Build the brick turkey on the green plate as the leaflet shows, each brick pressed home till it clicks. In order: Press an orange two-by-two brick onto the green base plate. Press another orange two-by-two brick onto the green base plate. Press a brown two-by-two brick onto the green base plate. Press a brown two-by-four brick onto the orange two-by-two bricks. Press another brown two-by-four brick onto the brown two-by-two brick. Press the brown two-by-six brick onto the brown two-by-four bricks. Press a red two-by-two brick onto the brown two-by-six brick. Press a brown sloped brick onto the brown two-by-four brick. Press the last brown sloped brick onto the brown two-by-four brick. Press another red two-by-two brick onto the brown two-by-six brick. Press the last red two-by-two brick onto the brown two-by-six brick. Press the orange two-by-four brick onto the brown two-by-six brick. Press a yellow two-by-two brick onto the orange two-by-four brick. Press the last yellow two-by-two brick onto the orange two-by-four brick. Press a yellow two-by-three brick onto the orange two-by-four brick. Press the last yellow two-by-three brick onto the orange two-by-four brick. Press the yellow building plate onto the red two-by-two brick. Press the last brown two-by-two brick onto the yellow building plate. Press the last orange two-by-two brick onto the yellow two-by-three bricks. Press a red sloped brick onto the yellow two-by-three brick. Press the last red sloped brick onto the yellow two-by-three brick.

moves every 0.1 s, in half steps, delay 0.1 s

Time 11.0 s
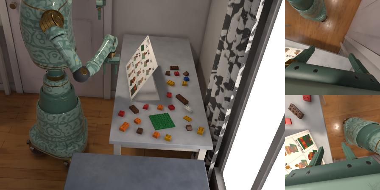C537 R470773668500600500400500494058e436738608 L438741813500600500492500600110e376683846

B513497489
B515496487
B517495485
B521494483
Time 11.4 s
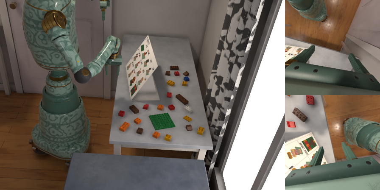C537 R475773664500600500400500498058e438738604 L448741809500600500496500600110e388683844

B523494481
B525493479
B527492478
B528492476
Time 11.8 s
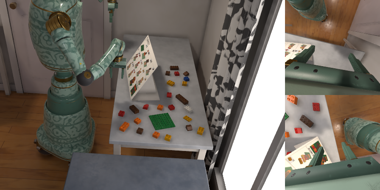C537 R482773657500600500400500503058e442738600 L463741803500600500501500600110e402683842

B529492475
B531492474
B532491474
B532491474
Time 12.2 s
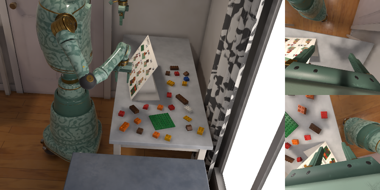C537 R491773646500600500401500511058e447738592 L483741793500600500509500600110e426683837

B531491473
B531491473
B531491474
B530492475
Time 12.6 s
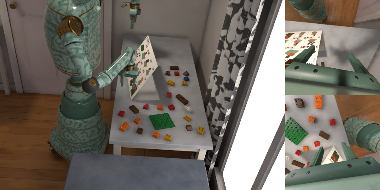C537 R500773633500600500402500519058e451738583 L504741781500600500517500599110e451683829

B529492476
B528492477
B526493479
B523494480
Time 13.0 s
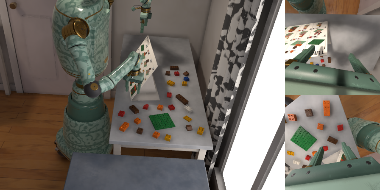C537 R507773621500600500404500527058e455738575 L523741768500600500524500597110e473683820

B521494482
B519495484
B516496487
B514496489
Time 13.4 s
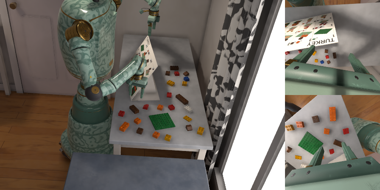C537 R512773612500600500405500532058e457738569 L536741758500600500530500596110e489683812

B511497491
B507498494
B504499497
hold
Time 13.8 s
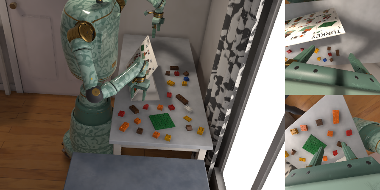C537 R515773607500600500406500535058e458738565 L542741752500600500532500595110e497683808

hold
hold
hold
R516508512500474500500
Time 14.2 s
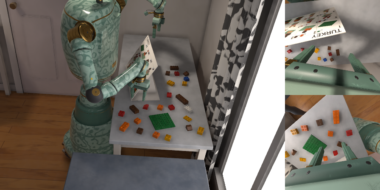C537 R515773607500600500406500535058e458738565 L542741752500600500532500595110e498683808

R534520531500448500500e532514531
R552530545500438500500
R562534551500438500500
R566536556499438499500
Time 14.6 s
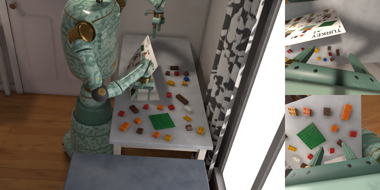C537 R525780615499600500400499492058e467743576 L542741752500600500532500595110e497683808

R569538556500438497500
R570538557500438497500e542520586
R567536557500438497500e544510579
R566540556500438497500
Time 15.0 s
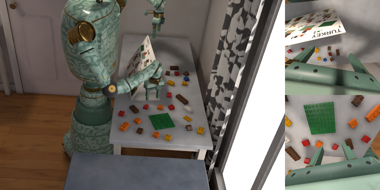C537 R538787626499600500412499452058e475746590 L542741752500600500532500595110e497683808

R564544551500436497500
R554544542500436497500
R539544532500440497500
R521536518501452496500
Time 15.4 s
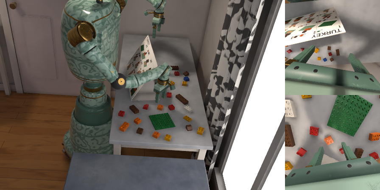C537 R552798638498600500449499414058e487742606 L542741752500600500532500595110e497683808

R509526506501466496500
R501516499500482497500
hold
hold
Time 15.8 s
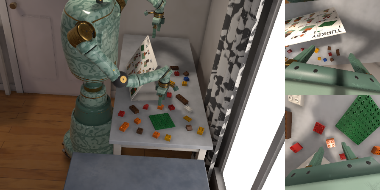C537 R553802638500600500463500407058e488742607 L542741752500600500532500595110e497683808

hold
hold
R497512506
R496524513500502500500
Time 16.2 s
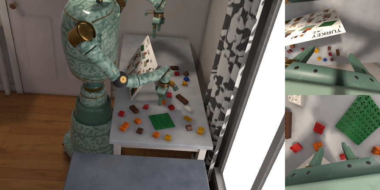C537 R553802638500600500463500407058e488742606 L542741752500600500532500595110e497683808

R497524514
R499518513501502499500
R499510507
hold
